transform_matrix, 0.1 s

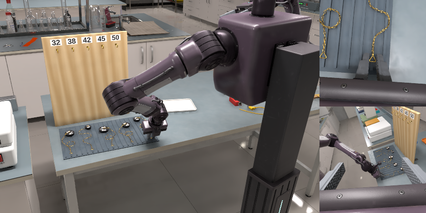R 335 -151 1383, 31 89 -34, 91 -38 -17, 110. L 435 180 839, 47 -12 -88, -25 -97 0, 13. Base. Camera -581 857 1617, 73 -52 -45, -57 -82 2
right matrix: 0.281 0.909 0.307 0.335 0.258 -0.380 0.888 -0.151 0.924 -0.171 -0.342 1.383; gripper: 0.110
left matrix: 0.849 -0.248 0.467 0.435 -0.218 -0.969 -0.118 0.180 0.482 -0.001 -0.876 0.839; gripper: 0.013
base: 0.000 0.000 0.000

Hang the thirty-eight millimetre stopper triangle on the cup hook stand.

right matrix: 0.281 0.909 0.307 0.335 0.259 -0.380 0.888 -0.151 0.924 -0.170 -0.342 1.383
left matrix: 0.849 -0.248 0.467 0.437 -0.219 -0.969 -0.116 0.180 0.481 -0.003 -0.877 0.848; gripper: 0.009
